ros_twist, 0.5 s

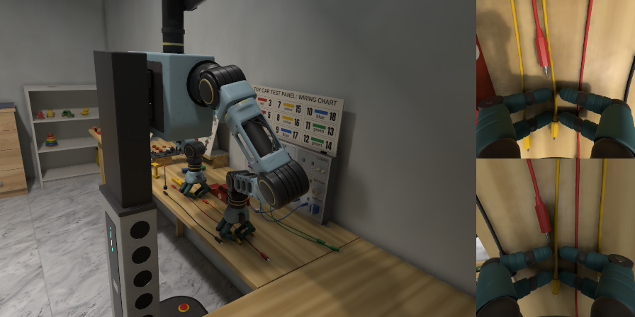R 199 -145 -8, 1 3 -100, 98 -21 0, 9, tips 19 -12 109, 19 13 109, -19 12 108, -19 -12 108. L 236 201 -8, 0 -3 -100, -100 5 0, 9, tips 19 12 109, 19 -13 109, -19 -12 108, -19 12 108. Base. Camera -366 -887 593, 57 76 -31, 81 -59 5

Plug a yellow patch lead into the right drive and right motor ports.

right_twist: {linear: {x: 0.000, y: 0.000, z: 0.000}, angular: {x: 0.00, y: 0.00, z: 0.00}}
right_gripper: {position: 0.000}
right_thumb: {thumb_x: 0.000, thumb_y: 0.015, thumb_z: 0.000}
right_index: {index_x: 0.000, index_y: -0.014, index_z: 0.000}
right_middle: {middle_x: 0.000, middle_y: 0.004, middle_z: 0.000}
right_ring: {ring_x: 0.000, ring_y: -0.001, ring_z: 0.001}
left_twist: {linear: {x: 0.000, y: 0.000, z: 0.000}, angular: {x: 0.00, y: 0.00, z: 0.00}}
left_gripper: {position: 0.000}
left_thumb: {thumb_x: 0.000, thumb_y: -0.015, thumb_z: 0.000}
left_index: {index_x: 0.000, index_y: 0.014, index_z: 0.000}
left_middle: {middle_x: 0.000, middle_y: -0.002, middle_z: 0.001}
left_ring: {ring_x: 0.000, ring_y: 0.002, ring_z: 0.001}
cmd_vel: {linear: {x: 0.000, y: 0.000}, angular: {z: 0.000}}
